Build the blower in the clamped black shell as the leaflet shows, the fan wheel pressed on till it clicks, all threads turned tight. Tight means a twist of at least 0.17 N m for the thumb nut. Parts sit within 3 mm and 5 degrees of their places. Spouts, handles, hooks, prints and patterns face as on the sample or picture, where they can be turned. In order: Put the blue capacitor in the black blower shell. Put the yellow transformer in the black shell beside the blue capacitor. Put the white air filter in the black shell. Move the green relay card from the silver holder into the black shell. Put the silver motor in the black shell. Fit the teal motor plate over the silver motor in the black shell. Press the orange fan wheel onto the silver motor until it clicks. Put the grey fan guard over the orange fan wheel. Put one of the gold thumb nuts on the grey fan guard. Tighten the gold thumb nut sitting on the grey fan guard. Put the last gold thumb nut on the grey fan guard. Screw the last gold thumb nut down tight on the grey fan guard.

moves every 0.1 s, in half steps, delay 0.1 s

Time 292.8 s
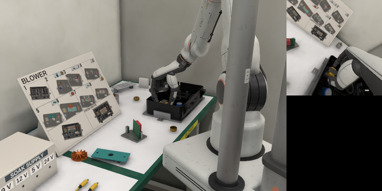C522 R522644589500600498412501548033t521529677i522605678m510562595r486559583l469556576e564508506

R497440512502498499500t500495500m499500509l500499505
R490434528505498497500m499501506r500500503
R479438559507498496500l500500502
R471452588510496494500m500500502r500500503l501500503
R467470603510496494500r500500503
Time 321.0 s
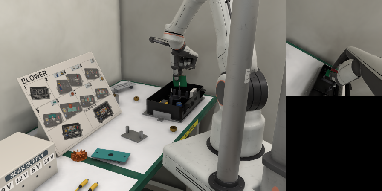C522 R544635636495599513551491585000t521550676i523580678m509564589r485561580l469559572e557514516

hold
hold
hold
hold
R501500498
R501504498
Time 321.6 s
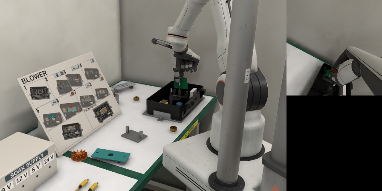C522 R544636636494599513552492585000t521550676i523580678m509564589r485561580l469559572e557514517

R501508498502502499500
R501508498
R499506498
R498504499
R498504499
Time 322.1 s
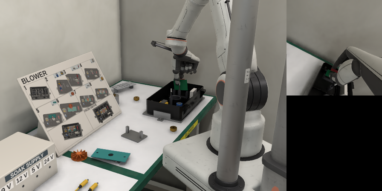C522 R544639636495599514552491585000t521550676i523580678m509564589r485561580l469559572e556515518

R498504499
R501504498
R501504498
R501504496
hold
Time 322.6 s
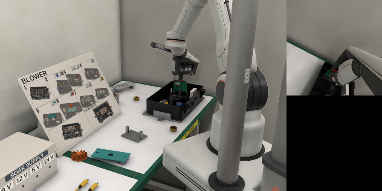C522 R544640636495599514552490585000t521550676i523580678m509564589r485561580l469559572e556516519

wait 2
R502500499
R502506499
R501510498
R501510498
R502508499498500499500
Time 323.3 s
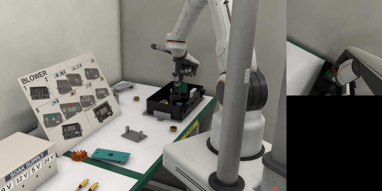C522 R544642636495599514552490585000t521551676i523580678m509564589r485561580l469559572e556516520

R502510499
R503514497499500498500
R501498498500500500500
R499498498500500500500
R500500500
